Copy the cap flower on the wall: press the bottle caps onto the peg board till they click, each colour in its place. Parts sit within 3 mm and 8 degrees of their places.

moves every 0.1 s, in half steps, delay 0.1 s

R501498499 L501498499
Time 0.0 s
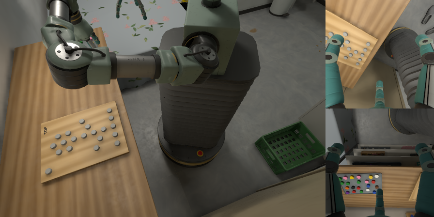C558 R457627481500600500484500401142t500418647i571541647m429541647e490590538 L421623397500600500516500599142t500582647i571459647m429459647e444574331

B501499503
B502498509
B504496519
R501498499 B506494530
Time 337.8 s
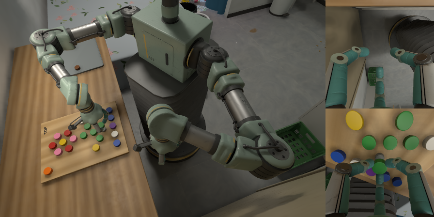C558 R422680345500600500466500594026t500479646i518510646m482511646e382612402 L496664308500600500423500564048t500532646i528484647m473484647e562612287

R500536503
R500532503
R500528503
R500518503
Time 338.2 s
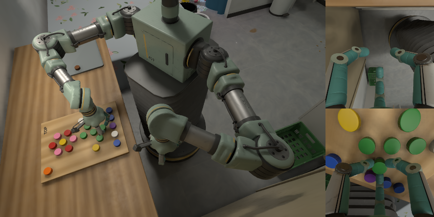C558 R422686344500600500466500594026t500479646i518510646m482511646e382616401 L496664308500600500423500564048t500532646i528484647m473484647e562612287

R500512503
hold
hold
Rm511492495
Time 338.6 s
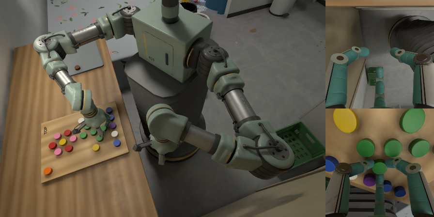C558 R422688344500600500466500594026t500479646i518510646m482511645e382617401 L496664308500600500423500564048t500532646i528484647m473484647e562612287

hold
hold
R500504503t500519491i476487486m523486486
R500508503t500531481i463479470m537479470
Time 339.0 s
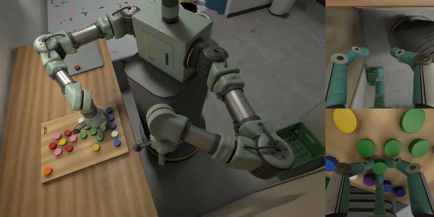C558 R422688344500600500466500594026t500479646i517510646m481510646e382617401 L496664308500600500423500564048t500532646i528484647m473484647e562612287

R500514503t500536474i458476460m542476460
R500518503
R500522503t500534476
R501528504
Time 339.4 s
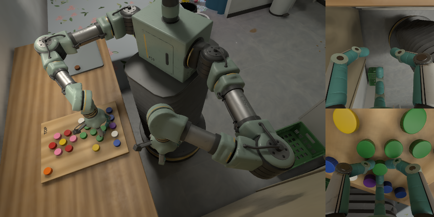C558 R422689344500600500466500594023t500482644i516511645m482511645e382617401 L496663309500600500423500564048t500532646i528484647m473484647e562612287

hold
R500526506
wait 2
R500516506t500518491i476485485m525485485
R500508506t500499500i499500500m501500500
R500504506t500499500i501500500m499500500
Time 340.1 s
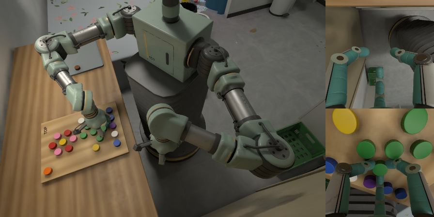C558 R422689344500600499466500594024t500481644i517511645m482511645e382618401 L496664309500600500423500564048t500532646i528484647m473484647e562613287

R498500504t500498500i501501500m498501500
R498496504t500497500i502502500m498501500
R501488504t500493501i507504501m494504501
R501472504t500490501i510505501m492505501
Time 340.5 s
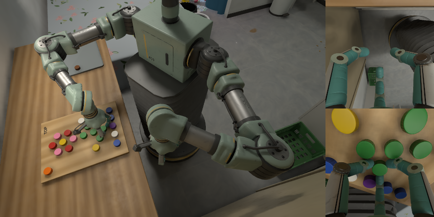C558 R422689344500600500466500594030t500477644i519512645m479512645e382617401 L496664308500600500423500564048t500532646i528484647m473484647e562613287

R500448506t500492502
R495420518t500487501i511506501m489506501
R490400536t500488501i511506501m489506501
R481400567
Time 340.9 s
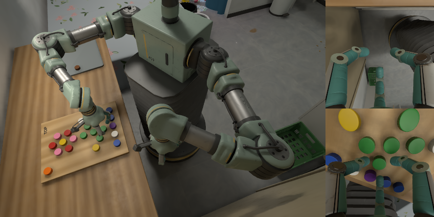C558 R421683345500600500466500594050t500467646i528517646m472517646e381613402 L496664308500600500423500564048t500532646i528484647m473484647e562612287

R473412597
R468434621t500498500
R465452632i501500500
R462464637
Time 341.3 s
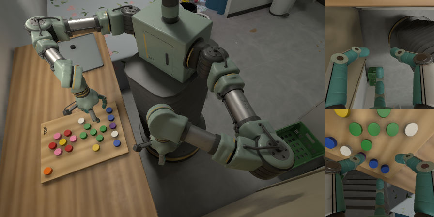C558 R417667361500600500466500594069t500458646i537522647m463521647e375602420 L496663308500600500423500564048t500532646i528484647m473484647e562612287

R462470637
R463472636
R466474631
R471478609
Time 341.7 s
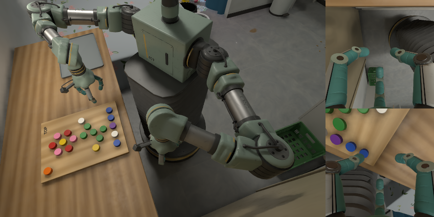C558 R411662383500600499466500594070t500457646i537521647m463522647e370601444 L496663309500600500423500564048t500532646i528484647m473484647e562613287

R478482584
R486488552
hold
hold
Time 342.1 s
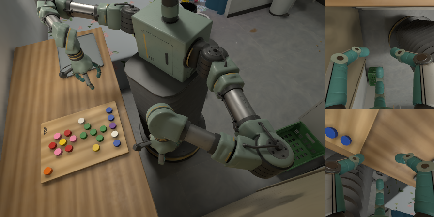C558 R407660396500600500466500594070t500457646i537521647m463522647e371601457 L496663309500600500423500564048t500532646i528484647m473484647e562613287

hold
hold
hold
hold
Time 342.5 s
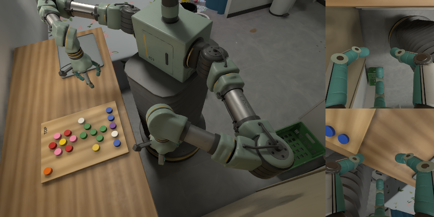C558 R407660397500600500466500594070t500457646i537521647m463522647e371601457 L496663309500600500423500564048t500532646i528484647m473484647e562613287

hold
R503498500
hold
hold
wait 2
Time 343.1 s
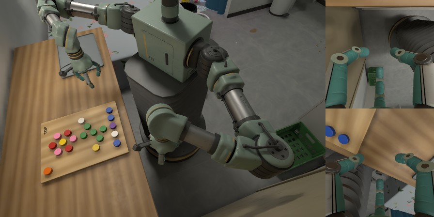C558 R407660396500600500466500594070t500457646i537521647m463522647e371601456 L496663309500600500423500564048t500532646i528484647m473484647e562612287

hold
hold
hold
hold
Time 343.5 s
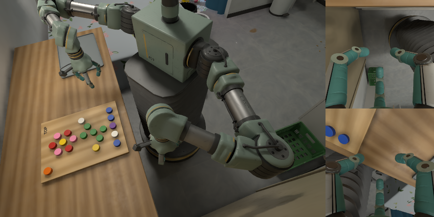C558 R407660396500600500466500594070t500457646i537521647m463522647e371601456 L496663309500600500423500564048t500532646i528484647m473484647e562612287

hold
hold
hold
hold
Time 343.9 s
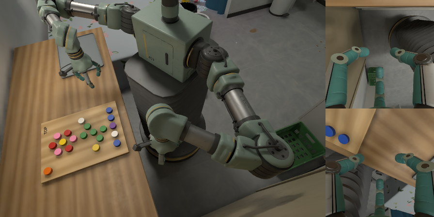C558 R407660396500600500466500594070t500457646i537521647m463522647e371601456 L496663309500600500423500564048t500532646i528484647m473484647e562613287

done
